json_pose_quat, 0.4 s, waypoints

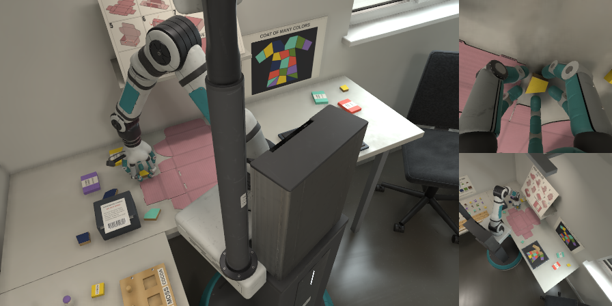R 520 127 820, 0 0 -100, 60 -80 0, 43, tips 0 -30 147, 28 -9 147, 17 24 147, -17 24 147, -28 -9 147. Base. Camera -348 437 1688, 56 -48 -68, -69 -72 -6
{"arm": {"position": [0.520, 0.127, 0.820], "rotation": [0.001, -0.949, -0.315, 0.000], "gripper": 0.043, "thumb": [0.000, -0.030, 0.147], "index": [0.028, -0.009, 0.147], "middle": [0.017, 0.024, 0.147], "ring": [-0.017, 0.024, 0.147], "little": [-0.028, -0.009, 0.147]}, "base": [0.000, 0.000, 0.000]}

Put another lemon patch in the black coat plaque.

{"arm": {"position": [0.520, 0.127, 0.816], "rotation": [-0.002, -0.951, -0.310, -0.003], "gripper": 0.038, "thumb": [0.000, -0.025, 0.147], "index": [0.025, -0.008, 0.147], "middle": [0.015, 0.021, 0.147], "ring": [-0.015, 0.020, 0.147], "little": [-0.025, -0.008, 0.147]}}
